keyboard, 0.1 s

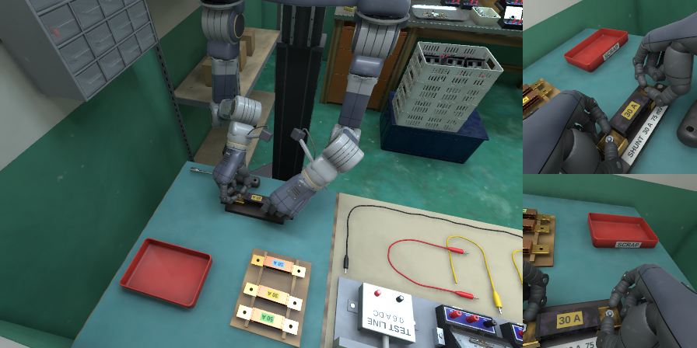R -64 597 415, 25 93 -28, -73 0 -68, 4, tips 18 33 106, 19 61 108, 7 43 69, -9 42 60, -22 41 54. L 31 595 392, -26 93 27, 73 0 68, 4, tips 17 -33 106, 18 -61 108, 6 -43 70, -10 -39 61, -22 -41 55. Base. Camera 633, 0 77 64, 100 0 0

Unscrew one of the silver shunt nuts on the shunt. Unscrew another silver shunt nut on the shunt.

R> ring 0 0 2 L> little 0 1 0
